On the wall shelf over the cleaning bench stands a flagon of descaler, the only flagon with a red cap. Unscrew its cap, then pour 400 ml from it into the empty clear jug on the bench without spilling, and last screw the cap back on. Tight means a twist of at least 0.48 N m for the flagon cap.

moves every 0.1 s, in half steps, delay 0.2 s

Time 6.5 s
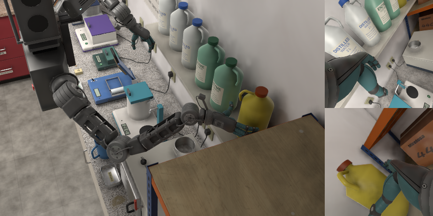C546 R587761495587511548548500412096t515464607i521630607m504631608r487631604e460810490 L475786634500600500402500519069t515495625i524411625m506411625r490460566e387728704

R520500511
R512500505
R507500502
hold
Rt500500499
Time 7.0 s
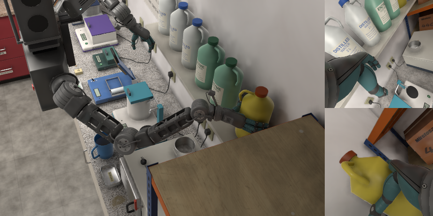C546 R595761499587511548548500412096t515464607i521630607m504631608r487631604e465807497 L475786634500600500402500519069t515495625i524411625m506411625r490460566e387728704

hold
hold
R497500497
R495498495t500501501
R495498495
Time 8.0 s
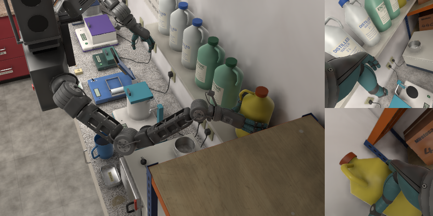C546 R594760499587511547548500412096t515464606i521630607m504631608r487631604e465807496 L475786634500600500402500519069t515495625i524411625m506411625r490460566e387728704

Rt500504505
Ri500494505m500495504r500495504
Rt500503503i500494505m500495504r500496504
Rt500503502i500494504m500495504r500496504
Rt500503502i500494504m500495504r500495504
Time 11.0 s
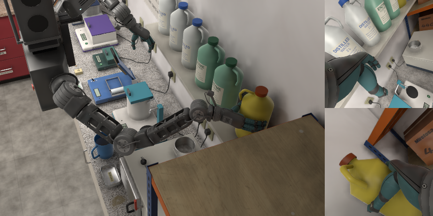C546 R594760499588510547548499412096t515488622i521616616m504616619r488616616e465807496 L475786634500600500402500519069t515495625i524411625m506411625r490460566e387728704

R502478501
R502476499501500496500
R502474499t508545501r501494503
R501472498501500496500
R501470498501500496500t509547501m502485503r501494502
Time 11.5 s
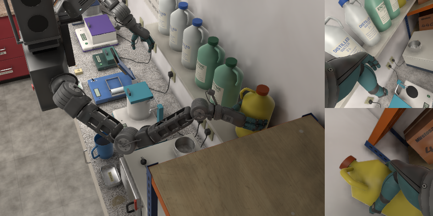C546 R595758500588507548548501412096t509488621i519615616m502615619r487616616e466806497 L475786634500600500402500519069t515495625i524411625m506411625r490460566e387728704

R499466498501500496500r501493503
R499468498501500496500
R497472497501500496500
R497476497501500496500
hold
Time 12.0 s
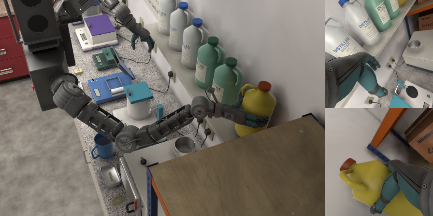C546 R595754499588504548548500412096t507488621i518616616m501616618r487617616e467804498 L475786634500600500402500519069t515495625i524411625m506411625r490460566e387728704

hold
R502490499
hold
hold
hold
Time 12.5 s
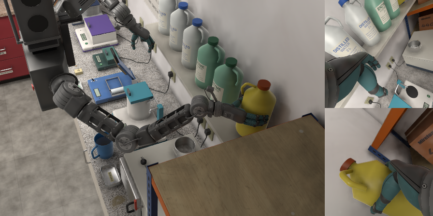C546 R594751499588502548548500412096t507489621i518616616m501616618r487617616e467804498 L475786634500600500402499519069t515495625i524411625m506411625r490460566e387728704

R502488499
R504486499
hold
hold
hold
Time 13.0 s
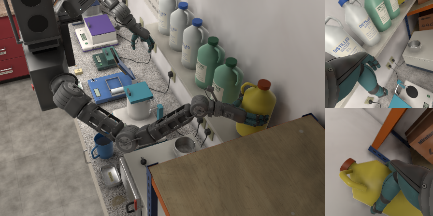C546 R594751499588502548548500412096t507489621i518616616m501616618r487617616e467804498 L475786634500600500402499519069t515495625i524411625m506411625r490460566e387728704

R490488493 L498504501499498498500
R477488486 L494510502499496498500
R465488479 L492514502500494500500
R458488477e471514463 L492516502500494500500
R451484472e463514456 L490516503500494500500
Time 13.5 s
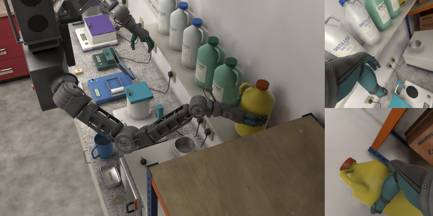C546 R593751498588502548548500412096t507489621i518616616m501616618r487617616e466805496 L474787635500600500402500518069t515495625i524411625m506411625r490460566e386728704

R443484468 L488518501500492500500
R431484463498498499500 L488520501500490500500
R423486464 L487522504500490500500
R412482475498498499500 L487522504500492500500
R405478494499494498500e448530471 L486522502500492500500
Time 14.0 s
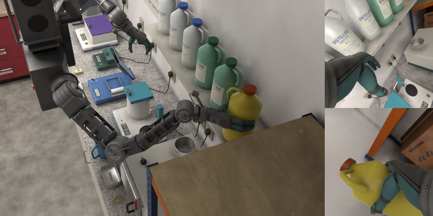C546 R577750490588502548548500412096t507489621i518616616m501616618r487617616e456810486 L471792636500600500401500510069t515495625i524411625m506411625r490460566e385728705

R408478522499490498500e456530483 L487520504500490500500
R418478548498490501500e469526494 L487520504500490500500
R431478563498490501500e481520499 L488518503500492500500
R442478566499488498500e490516503 L488518503500492500500
R450480560499488498500e493512504 L490516503500492500500
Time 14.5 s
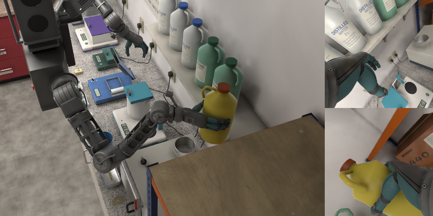C546 R555748489586502552552500414096t506489621i518616616m501616618r487617616e444819480 L467798637500600500400500503069t515495625i524411625m506411625r490460566e384728705

R457482554500490500500e496508501 L490514503499494498500
R463482546498492501500e498506499 L492514500499494498500
R468486540498494501500e500504500 L494512500500494500500
R476486532499494498500e498502501 L496510501
R482488524e499500498 L494510502500498500500
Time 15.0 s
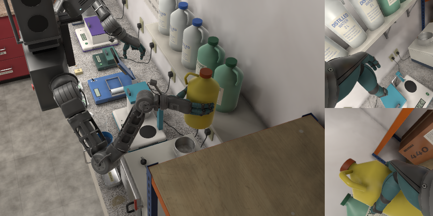C546 R539744507580502560560500420096t507489621i518616616m501616618r487617616e442822481 L463803638500600500400500495069t515495625i524411625m506411625r490460566e383728706

R491490513498498501500 L498506501500498500500
hold
hold
hold
hold
